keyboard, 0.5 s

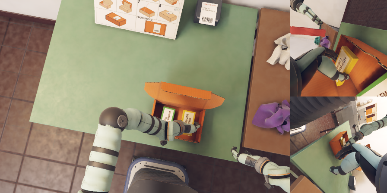R 405 1239 -12, 9 89 44, -98 0 19, 34, tips 13 16 104, 18 62 106, 4 63 105. L 191 1300 114, 9 90 43, -98 0 20, 50, tips 12 -6 105, 17 -69 105, 4 -69 106. Base. Camera 2160, 0 98 18, 100 0 0

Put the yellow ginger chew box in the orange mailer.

L> f58 w1 x15 thumb -1 8 3 index 0 -5 2 middle 0 -2 1
